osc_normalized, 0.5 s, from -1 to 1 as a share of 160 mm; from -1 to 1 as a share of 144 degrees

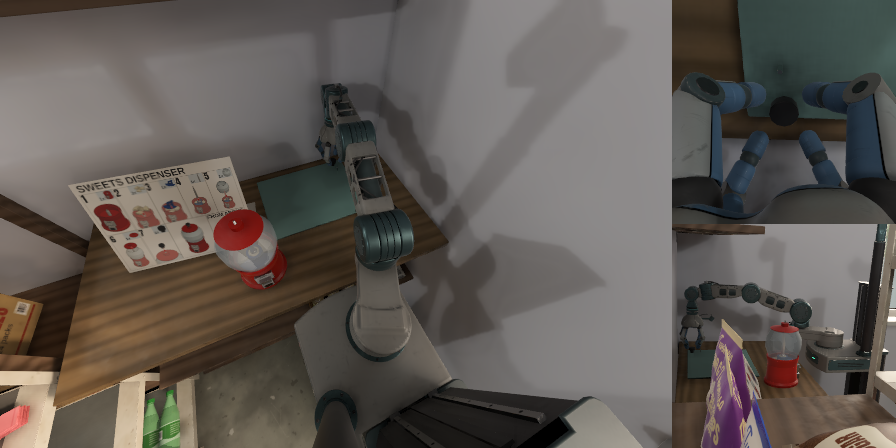R 743 -164 53, 0 0 -100, 68 73 0, 54, tips 0 -36 157, 37 0 157, 0 36 157, -37 0 157. Base. Camera 5 135 706, 51 -22 -83, -39 -92 0

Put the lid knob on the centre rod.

[-0.002, 0.000, -0.096, 0.000, 0.000, 0.000, 0.32, 0.000, 0.000, 0.000, 0.000, 0.000, 0.000, 0.000, 0.000, 0.000, 0.000, 0.000, 0.000, 0.000, 0.000, 0.000]
